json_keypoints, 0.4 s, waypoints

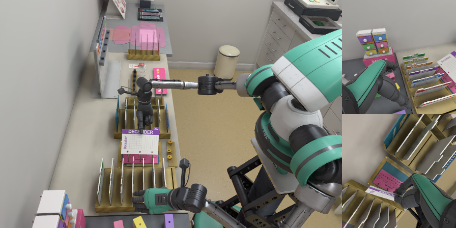R 554 -256 111, 7 77 -64, -11 -63 -77, 0, tips 14 38 125, 24 49 125, 5 54 124, -10 43 55, -22 42 50. L 547 114 171, 1 -56 -83, -100 0 -1, 96, tips 15 12 123, 21 -106 124, 4 -106 125, -13 -107 122, -28 -104 102. Base. Camera 640 632 1001, -18 -73 -65, -98 16 9
{"right": {"points": [545.7, -348.2, 187.1, 554.9, -249.6, 118.6, 552.8, -262.1, 103.2], "thumb": [13.6, 38.2, 124.5], "index": [24.2, 49.1, 125.2], "middle": [5.3, 53.7, 124.2], "ring": [-9.9, 43.3, 55.5], "little": [-21.8, 41.8, 50.4]}, "left": {"points": [546.4, 180.8, 270.2, 489.0, 114.0, 170.2, 605.0, 113.8, 171.1], "thumb": [15.0, 12.0, 123.1], "index": [21.1, -105.7, 124.2], "middle": [4.0, -106.2, 125.3], "ring": [-12.6, -106.9, 121.5], "little": [-28.1, -104.4, 102.2]}, "base": [0.0, 0.0, 0.000]}

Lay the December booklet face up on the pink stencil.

{"right": {"points": [542.3, -357.2, 148.0, 554.4, -259.6, 78.5, 550.0, -271.9, 63.3], "thumb": [19.6, 59.2, 116.5], "index": [22.7, 44.9, 122.9], "middle": [5.5, 46.8, 120.5], "ring": [-10.3, 42.8, 55.6], "little": [-21.0, 40.8, 51.2]}, "left": {"points": [546.2, 181.0, 270.8, 488.8, 114.2, 170.7, 604.8, 113.9, 171.6]}, "base": [-0.1, 0.0, 0.000]}
